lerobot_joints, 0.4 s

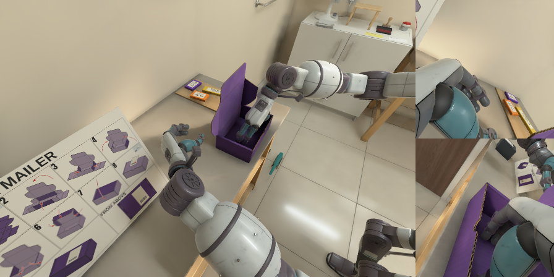R joints 80 28 -55 92 73 -68 -39, 758 16 824, 15 1 -99, 10 100 2, 67, tips 21 14 153, 30 101 155, 6 102 154. L joints 60 28 -8 80 85 -56 24, 885 231 931, 8 -94 -34, -100 -8 0, 40, tips 21 -28 153, 30 -88 155, 6 -88 154. Torso joints 417. Base. Camera 581 588 1416, 38 -56 -74, -82 -58 2
{"right_j1.pos": 80.3, "right_j2.pos": 28.1, "right_j3.pos": -54.8, "right_j4.pos": 91.8, "right_j5.pos": 72.6, "right_j6.pos": -67.8, "right_j7.pos": -39.5, "right_grip.pos": 56, "right_thumb_x.pos": 21.0, "right_thumb_y.pos": 14.4, "right_thumb_z.pos": 153.3, "right_index_x.pos": 29.9, "right_index_y.pos": 101.1, "right_index_z.pos": 155.2, "right_middle_x.pos": 6.3, "right_middle_y.pos": 102.4, "right_middle_z.pos": 154.1, "left_j1.pos": 59.9, "left_j2.pos": 28.3, "left_j3.pos": -7.8, "left_j4.pos": 80.1, "left_j5.pos": 84.7, "left_j6.pos": -55.5, "left_j7.pos": 24.3, "left_grip.pos": 34, "left_thumb_x.pos": 21.2, "left_thumb_y.pos": -27.8, "left_thumb_z.pos": 153.0, "left_index_x.pos": 29.9, "left_index_y.pos": -88.3, "left_index_z.pos": 154.5, "left_middle_x.pos": 5.7, "left_middle_y.pos": -88.1, "left_middle_z.pos": 154.2, "t1.pos": 416.5, "forward.pos": 0.0, "left.pos": 0.0, "turn_left.pos": 0.0}

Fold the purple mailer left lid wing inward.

{"right_j1.pos": 79.7, "right_j2.pos": 27.9, "right_j3.pos": -55.4, "right_j4.pos": 90.8, "right_j5.pos": 72.2, "right_j6.pos": -67.4, "right_j7.pos": -40.3, "right_grip.pos": 58, "right_thumb_x.pos": 24.7, "right_thumb_y.pos": 14.8, "right_thumb_z.pos": 154.0, "right_index_x.pos": 31.0, "right_index_y.pos": 106.1, "right_index_z.pos": 154.8, "right_middle_x.pos": 6.3, "right_middle_y.pos": 102.5, "right_middle_z.pos": 154.1, "left_j1.pos": 60.2, "left_j2.pos": 25.9, "left_j3.pos": -9.0, "left_j4.pos": 80.2, "left_j5.pos": 83.0, "left_j6.pos": -53.7, "left_j7.pos": 25.7, "left_grip.pos": 33, "left_thumb_x.pos": 21.4, "left_thumb_y.pos": -28.2, "left_thumb_z.pos": 153.0, "left_index_x.pos": 29.9, "left_index_y.pos": -87.9, "left_index_z.pos": 154.5, "left_middle_x.pos": 5.8, "left_middle_y.pos": -88.7, "left_middle_z.pos": 154.3, "t1.pos": 415.7, "forward.pos": 0.0, "left.pos": 0.0, "turn_left.pos": 0.0}
